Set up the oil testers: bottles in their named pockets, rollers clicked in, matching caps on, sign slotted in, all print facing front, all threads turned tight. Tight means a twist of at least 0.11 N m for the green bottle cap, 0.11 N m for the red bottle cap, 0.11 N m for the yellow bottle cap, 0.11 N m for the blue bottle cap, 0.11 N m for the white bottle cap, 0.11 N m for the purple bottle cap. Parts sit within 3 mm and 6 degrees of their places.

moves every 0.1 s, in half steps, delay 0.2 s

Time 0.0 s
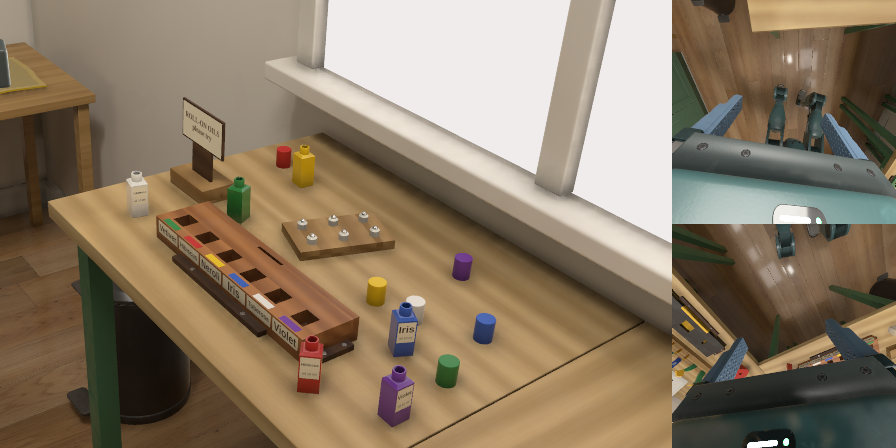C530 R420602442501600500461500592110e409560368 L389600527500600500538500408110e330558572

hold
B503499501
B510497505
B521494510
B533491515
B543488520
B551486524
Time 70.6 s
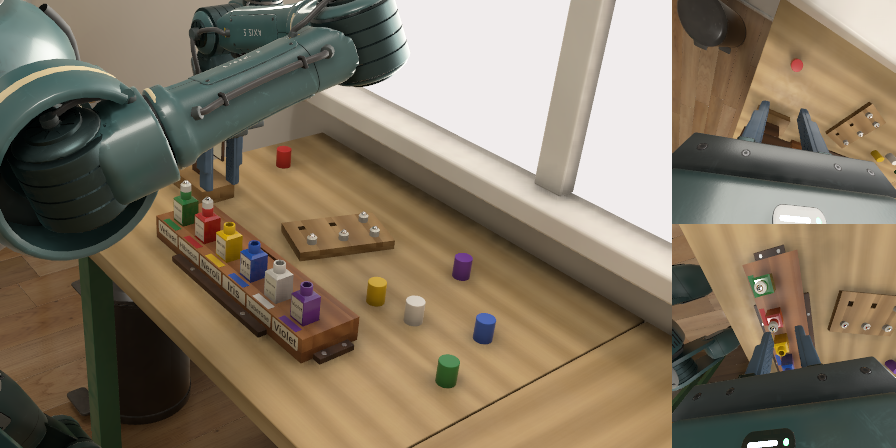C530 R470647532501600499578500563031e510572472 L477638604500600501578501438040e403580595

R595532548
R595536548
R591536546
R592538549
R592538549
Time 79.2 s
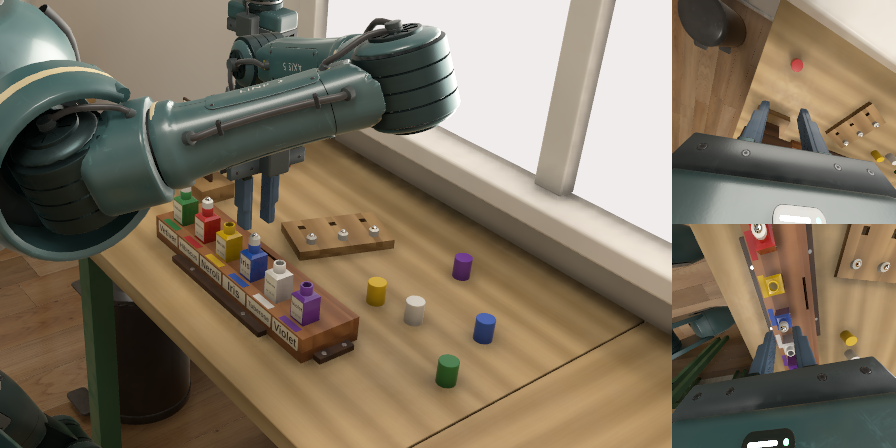C530 R483647507500600501578499563029e520572443 L477638604499600501578501438040e403580595

hold
R512500518
R523500538498500499500
R536508562
R546520579
R548538584
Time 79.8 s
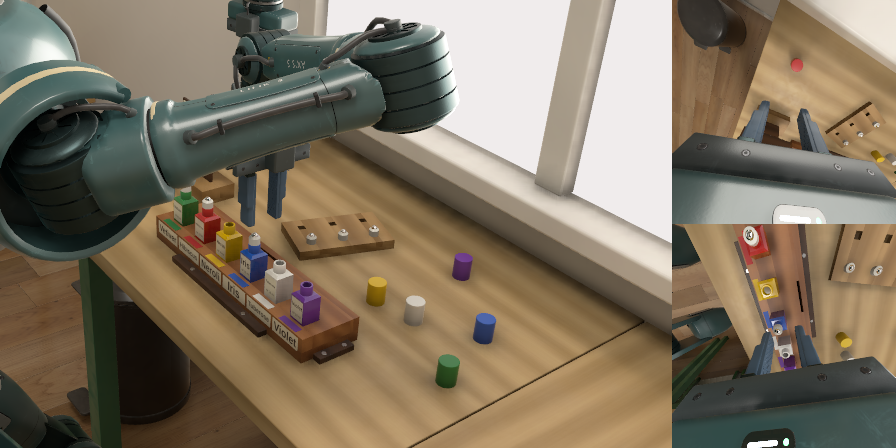C530 R486647510500600500578500563031e520573446 L477638604499600501578501438040e403580595

R547554582501500498500
R544564578
R542564573
R532554556e485534550
R521542536
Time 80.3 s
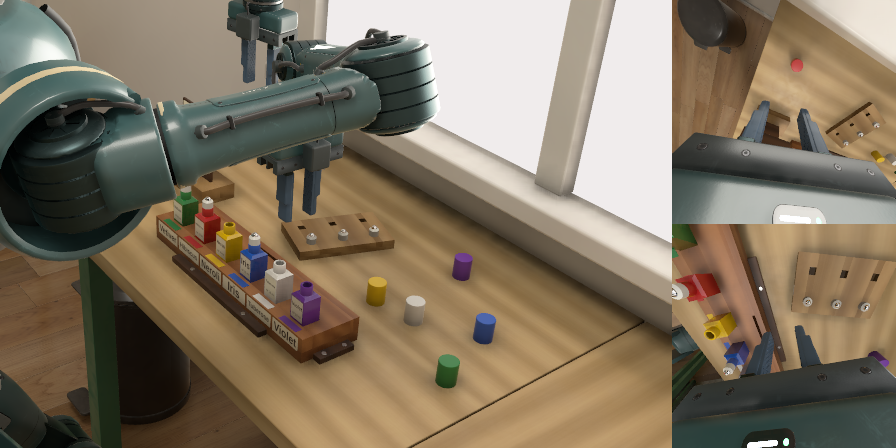C530 R497657531501600499578500563031e518582461 L477638604499600501578501438040e403580595

R512524518
R504510506
hold
hold
hold
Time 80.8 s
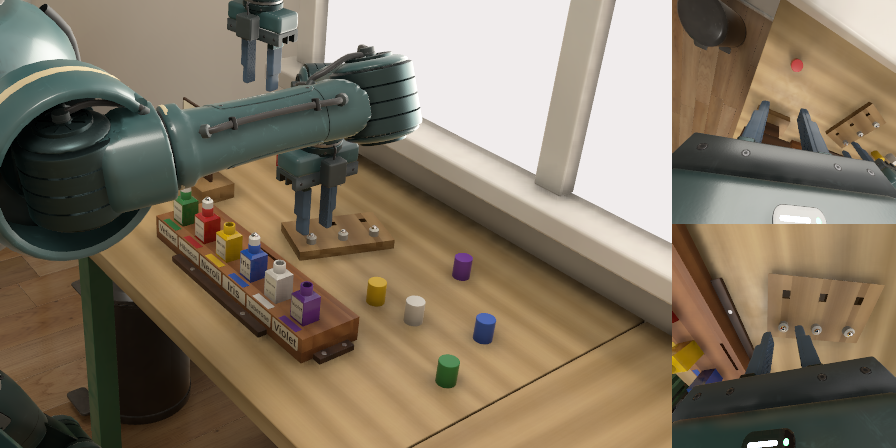C530 R502666539501600500578499563031e515588469 L477638604499600501578501438040e403580595

R499510502
R497522503
R497532503
R499530502
R500518500
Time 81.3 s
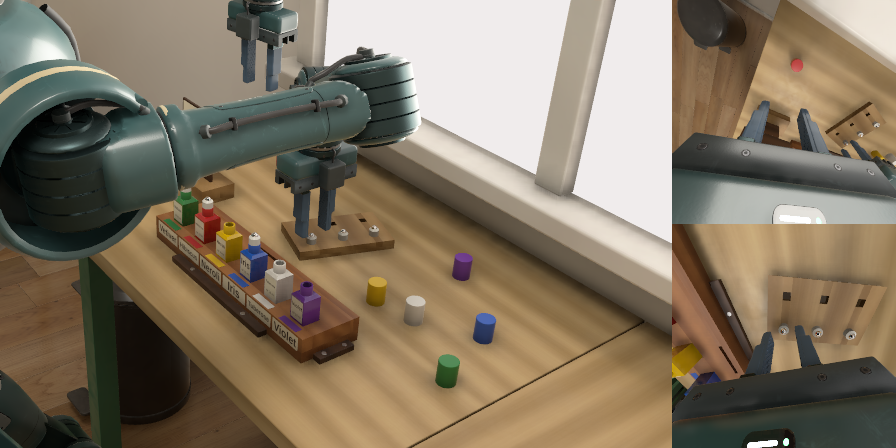C530 R502668540501600500577499563031e515589470 L477638604499600501578501438040e403580595

hold
hold
R501500498500500500469
hold
hold
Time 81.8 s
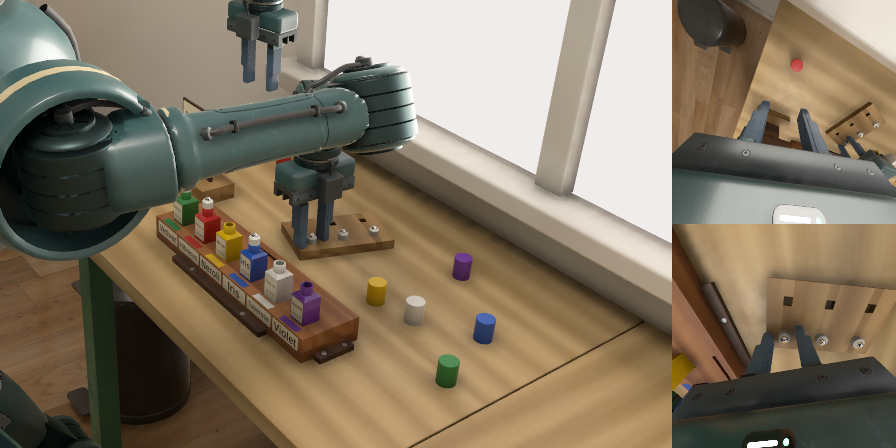C530 R502672540501600500577499563031e515591470 L477638604499600501578501438040e403580595

hold
hold
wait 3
R500484500
R498464499
R490442493
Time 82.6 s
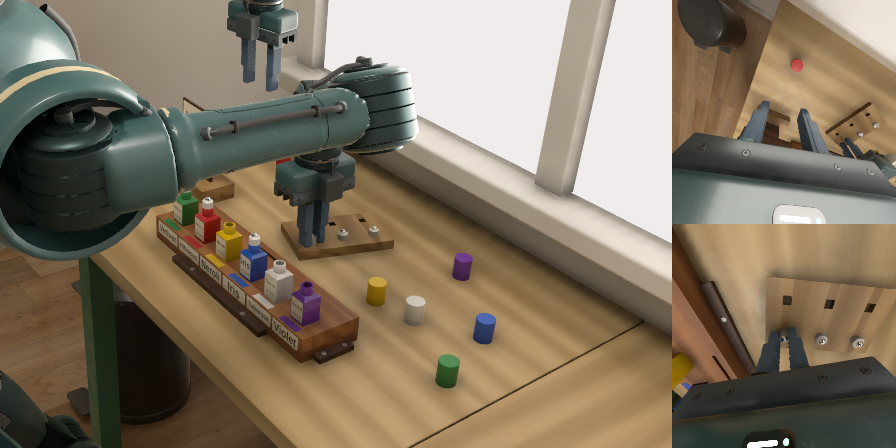C530 R502672540501600500578499563013e515591470 L477639604499600501578501438040e403580595

R477430483
R455432467
R438440453
R427448446
R428452445e499456473
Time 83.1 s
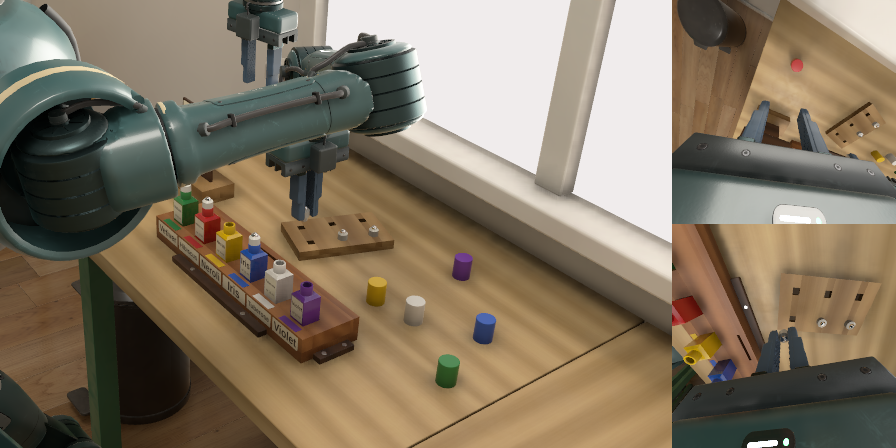C530 R497658536501600500578499563013e516583466 L477639604499600500578501438040e403580595

R426466444e495460481
R426482444
R443502455
R465514471
R483514488
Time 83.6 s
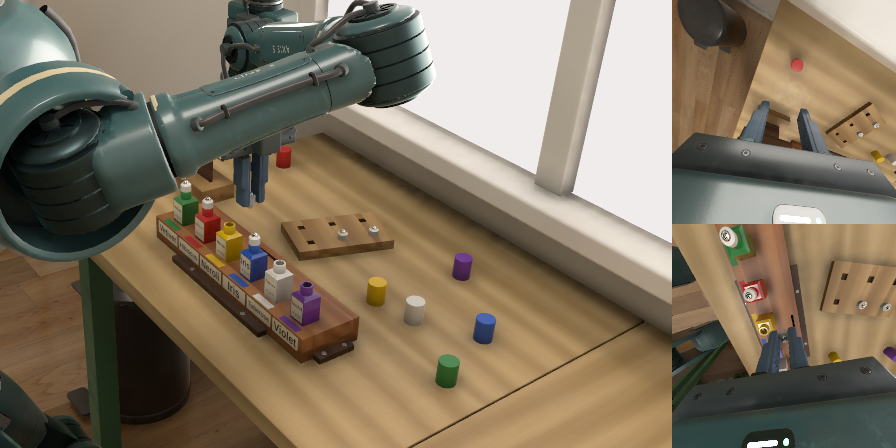C530 R478648522502600500577499563013e516573460 L477638604499600500578501438040e403580595

hold
R500502500
hold
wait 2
R502504501
R503508499
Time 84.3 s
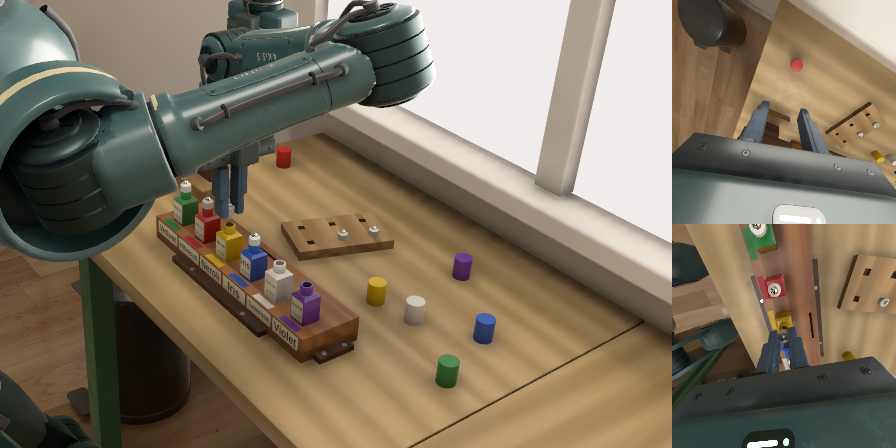C530 R474650518501600500578499563013e516573460 L477639604499600501578501438040e403580595

R503514499
R501514498
R500516500
R500514500502500501500
R500510500
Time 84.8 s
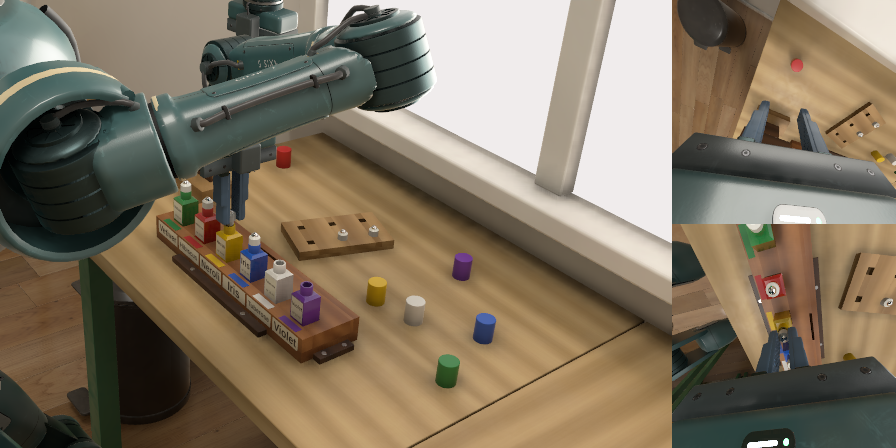C530 R474653518501600500578499563013e516574460 L477639604499600501578501438040e403580595

hold
hold
R500502500497500501513
hold
R500502500500500500500
hold
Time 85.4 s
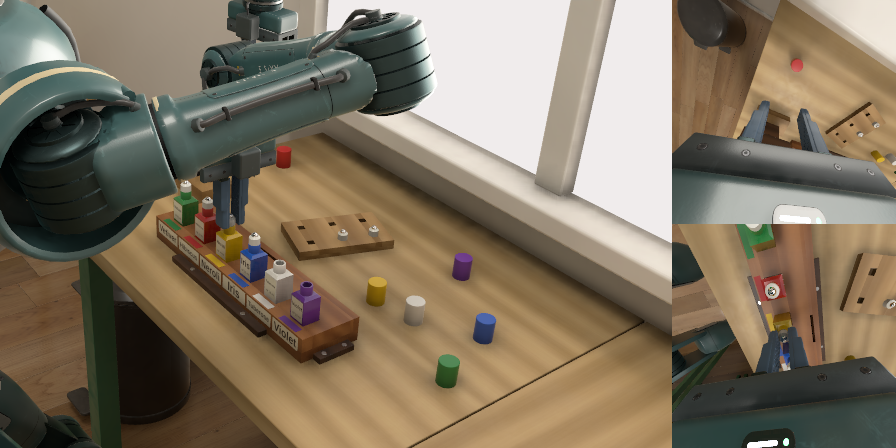C530 R474654518501600500578499563015e517575460 L477639604499600501578501438040e403580595

R500496500
R500484500
R498470499497500501500
R499476497
R500490500
